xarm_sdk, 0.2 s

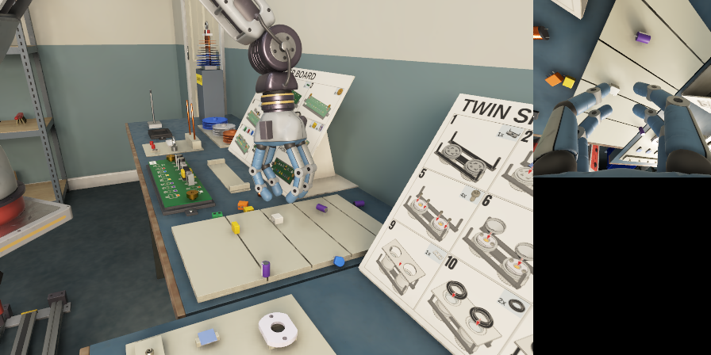R 529 -515 73, -15 -14 -98, -22 -96 17, 31, tips 18 -24 147, 18 24 146, -18 24 146, -18 -23 147. Base. Camera -45 -692 339, 87 32 -37, 35 -94 0
arm.set_servo_cartesian([528.7, -515.4, 72.6, 170.3, 6.6, -13.9])
arm.set_gripper_position(212)
arm.move_thumb(18.4, -23.7, 146.6)
arm.move_index(18.4, 23.7, 146.5)
arm.move_middle(-18.4, 23.6, 146.5)
arm.move_ring(-18.4, -23.4, 146.8)
base.move(0.0, 0.0, 0.0)

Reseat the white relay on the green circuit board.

arm.set_servo_cartesian([532.0, -517.5, 72.4, 174.3, 0.8, -29.6])
arm.set_gripper_position(213)
arm.move_thumb(18.4, -23.1, 146.5)
arm.move_index(18.4, 23.8, 146.4)
arm.move_middle(-18.4, 23.7, 146.4)
arm.move_ring(-18.4, -23.0, 146.7)
